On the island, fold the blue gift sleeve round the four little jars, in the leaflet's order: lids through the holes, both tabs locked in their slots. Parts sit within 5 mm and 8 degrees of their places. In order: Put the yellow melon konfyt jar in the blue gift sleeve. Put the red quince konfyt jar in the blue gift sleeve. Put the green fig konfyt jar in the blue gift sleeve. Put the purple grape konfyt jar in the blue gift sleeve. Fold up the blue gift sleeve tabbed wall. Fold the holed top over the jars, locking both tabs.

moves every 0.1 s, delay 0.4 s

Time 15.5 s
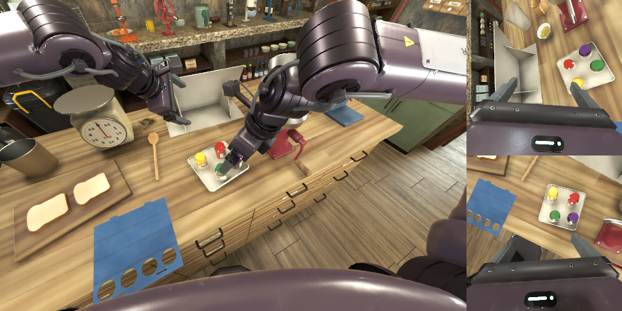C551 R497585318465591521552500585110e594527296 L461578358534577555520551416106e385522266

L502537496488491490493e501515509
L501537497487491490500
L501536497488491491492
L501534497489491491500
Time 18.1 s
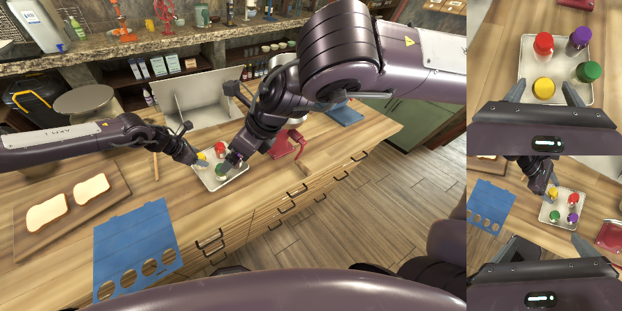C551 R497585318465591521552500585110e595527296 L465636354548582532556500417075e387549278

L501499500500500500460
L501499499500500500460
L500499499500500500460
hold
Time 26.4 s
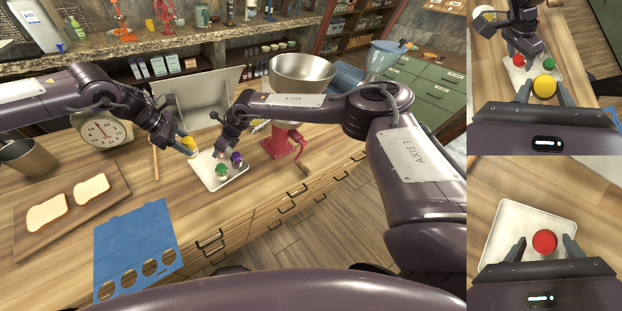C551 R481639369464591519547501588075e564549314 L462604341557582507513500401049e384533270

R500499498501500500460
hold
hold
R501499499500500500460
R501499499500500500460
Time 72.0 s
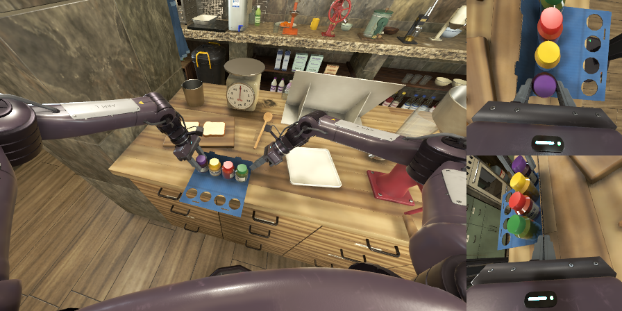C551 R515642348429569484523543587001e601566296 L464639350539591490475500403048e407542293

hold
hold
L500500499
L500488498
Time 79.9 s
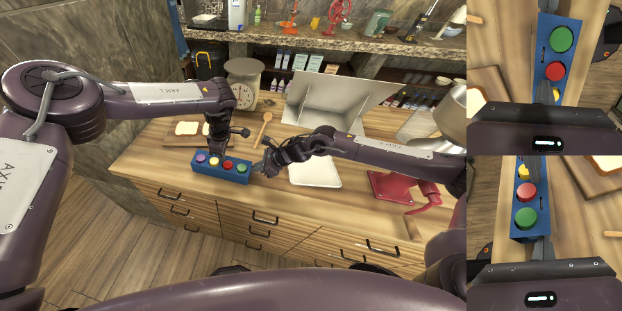C551 R514641344438576517525499597001e611564285 L485631350501600501475501403000e435536299

L499502499
hold
hold
L497481499500500500510
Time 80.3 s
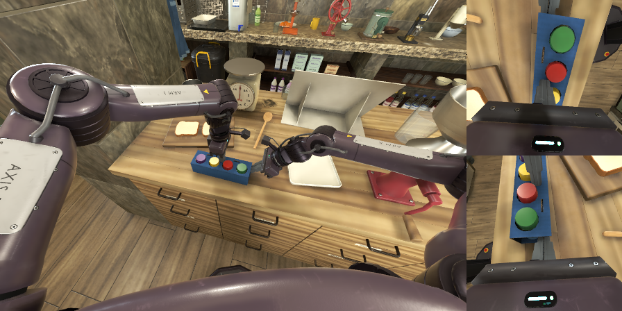C551 R514641345438576517526499597001e611564285 L485633350501600500475501403000e436537299

R499500499500499499511 L494461498500500500531
R500501500 L487453496
R502501500 L481455494500500500540e486472489
R503500501 L478458495500500500540e489468486
R505497501500500500506 L480464495500500500529e492473487
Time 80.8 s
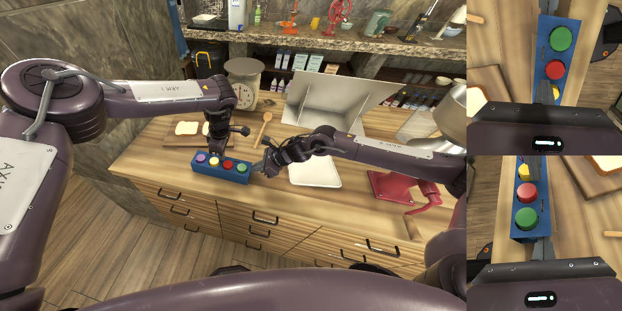C551 R513641344438576517525499597001e611564285 L484624350500600500475501403002e434532297

R514487498 L487476495e495485492
R521476495500500500512 L494488497
R517465497 L497496498
R507459500500500500512
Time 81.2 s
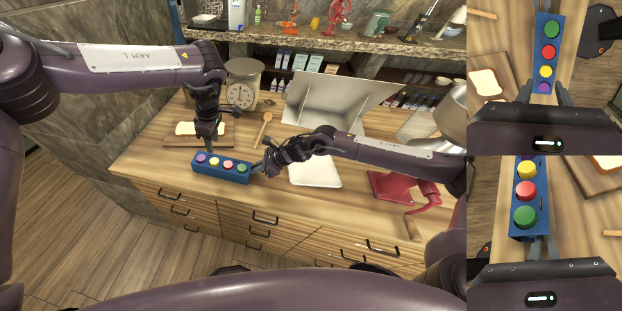C551 R515641345438577517525499597017e611564284 L476606348500600501475501403059e428519291

R501457502
R500460502 L498500499
R500475500
hold
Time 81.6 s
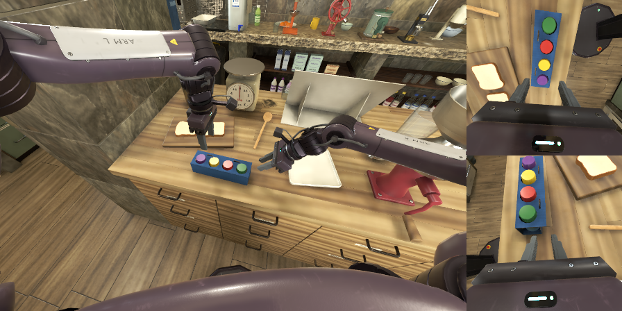C551 R522627344438576517525499597040e615559278 L474603348500600501475501403060e426518290

hold
hold
hold
hold
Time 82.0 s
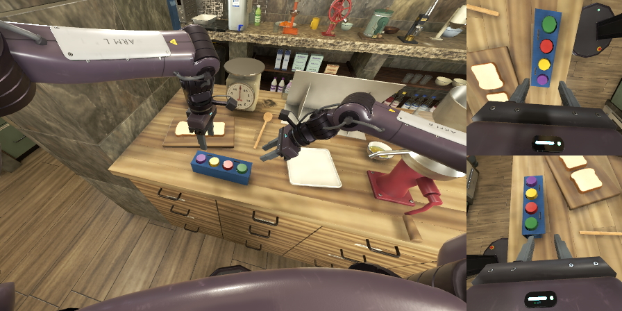C551 R523616345438577517525499597040e617556277 L474603348500600501475501403060e427518290

R498499499
L498499498
hold
hold
hold
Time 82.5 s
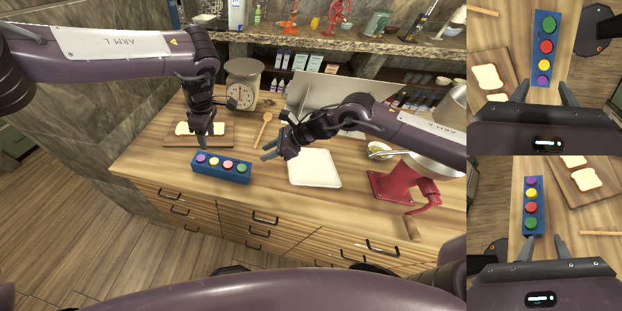C551 R523616345438577517525499597040e616556278 L474603348500600501475501403060e426518290

hold
L499500498
hold
hold
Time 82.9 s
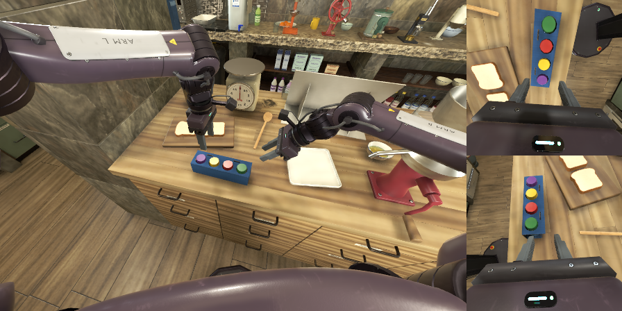C551 R522616345438577517525499597040e616556278 L474603348500600501475501403060e426518290

hold
hold
hold
hold
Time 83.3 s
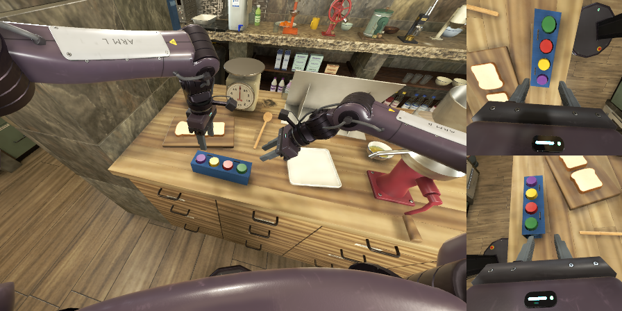C551 R522616345438577517525499597040e616556278 L474603348500600501475501403060e426518290

hold
hold
hold
hold
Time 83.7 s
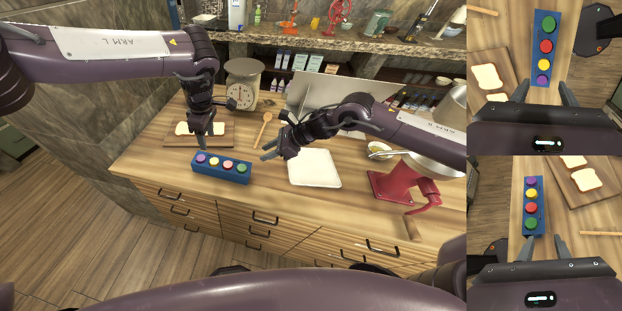C551 R522616345438577517525499597040e616556278 L474603348500600501475501403060e426518290

done
